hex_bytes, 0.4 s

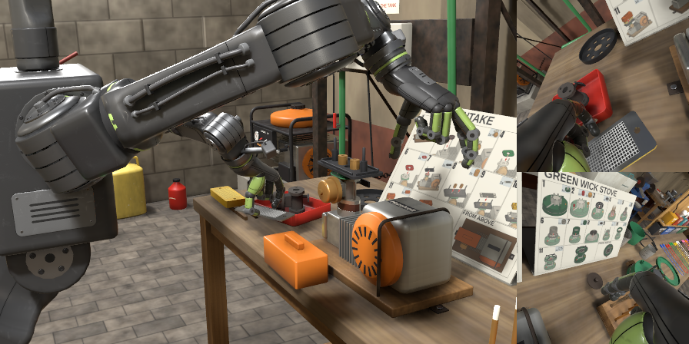R 255 211 865, 0 100 0, 85 0 -53, 96, tips 15 -9 124, 23 102 125, 6 103 125, -10 41 66, -21 39 60. L 1 415 1217, 0 100 0, -64 0 -77, 30, tips 15 -16 110, 15 -78 111, 6 -44 66, -10 -41 59, -22 -41 54. Base. Camera 474, -1 26 97, 100 4 0

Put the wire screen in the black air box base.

80080080080080080000080080080080080080080080080080080080080080080084E7EF51D80280682DB42800800800800800800800800800800800800800800800800800800
